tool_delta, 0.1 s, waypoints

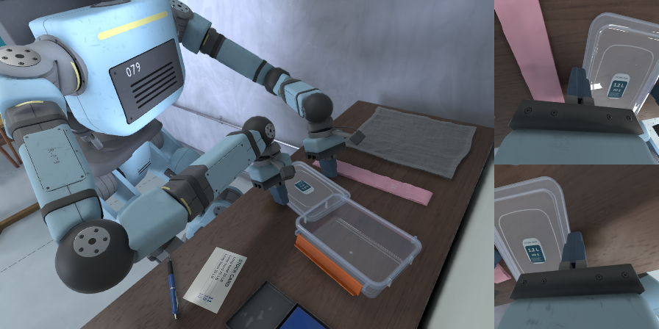R 32 493 531, 24 93 -29, -83 4 -55, 0. L 171 492 618, 16 93 -34, -86 -4 -52, 0. Camera 514, -6 58 81, 99 10 0

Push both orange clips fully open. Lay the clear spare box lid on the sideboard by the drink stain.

R500503498501500501501 L500498499499500500501
